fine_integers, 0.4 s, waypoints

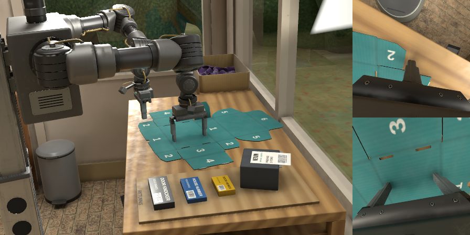R 521 -39 15, 0 0 -100, -100 1 0, 110. L 415 212 23, 1 0 -100, 2 100 0, 0. Base. Camera 5 -1458 697, 29 88 -37, 94 -33 -6
52080,-3916,1480,22118,-22299,20,10997,41533,21205,2279,322,31342,-29,0,0,0,0

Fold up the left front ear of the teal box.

52097,-3911,367,22127,-22283,25,11000,41884,21227,2167,334,31389,-31,36,-4,0,-4
